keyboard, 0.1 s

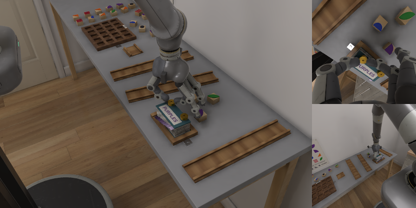R 9 653 760, 0 100 0, 93 0 -38, 16, tips 0 -23 159, 30 95 176, 0 16 161, -30 95 176. Camera 723, -4 66 75, 100 7 0

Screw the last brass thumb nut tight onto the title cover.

> q6 z5 thumb 0 -2 0 middle 0 2 0
